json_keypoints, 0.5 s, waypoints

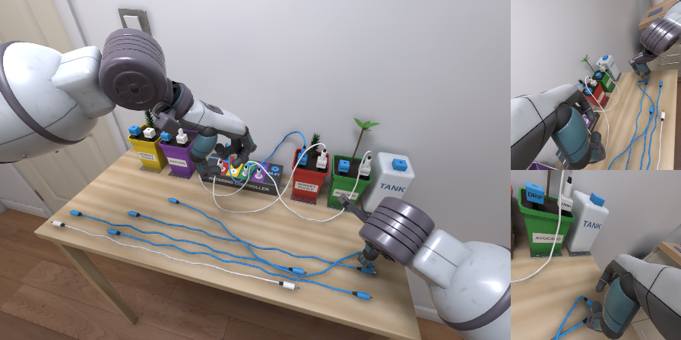R 713 -245 40, 3 8 -100, 68 -73 -4, 10, tips 24 37 133, 26 80 135, 9 54 93. L 697 126 245, 0 0 -100, -77 64 0, 13, tips 24 -35 133, 26 -82 135, 9 -54 93. Base. Camera 334 -27 578, 74 18 -65, 25 -97 2
{"right": {"points": [709.6, -254.6, 159.5, 702.8, -234.2, 40.4, 723.3, -256.5, 39.3], "thumb": [24.0, 36.5, 133.3], "index": [26.3, 80.0, 135.2], "middle": [8.8, 54.3, 92.9]}, "left": {"points": [696.5, 126.1, 365.3, 684.2, 136.7, 245.3, 709.6, 115.6, 245.3], "thumb": [24.3, -34.8, 132.9], "index": [26.0, -82.0, 135.2], "middle": [8.9, -54.3, 92.5]}, "base": [0.0, 0.0, 0.000]}

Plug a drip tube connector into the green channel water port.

{"right": {"points": [699.5, -258.3, 122.5, 705.7, -233.0, 4.4, 720.7, -258.5, 3.5], "thumb": [24.1, 36.4, 133.3], "index": [26.3, 80.2, 135.3], "middle": [8.8, 55.0, 92.6]}, "left": {"points": [696.8, 125.6, 365.1, 684.3, 136.6, 245.2, 709.6, 115.8, 245.1], "thumb": [24.3, -34.6, 133.0], "index": [25.9, -81.6, 135.8], "middle": [8.9, -54.3, 92.7]}, "base": [0.0, 0.1, 0.000]}
